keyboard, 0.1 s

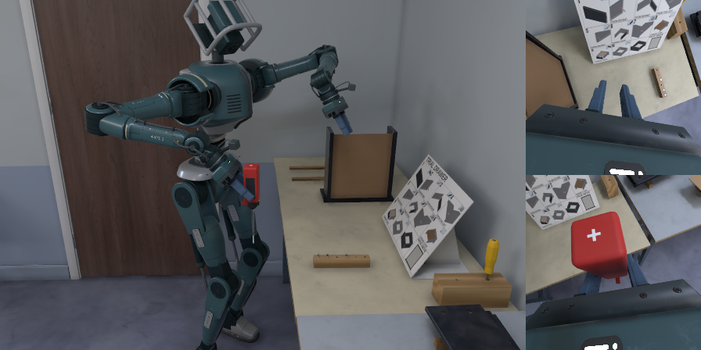R -38 538 1237, 72 69 -10, -15 1 -99, 42. L 301 467 1623, 46 85 -25, -48 0 -88, 26. Base. Camera 829, 0 36 93, 100 1 0

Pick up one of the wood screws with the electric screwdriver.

R> x10 B -1 1 -0.5
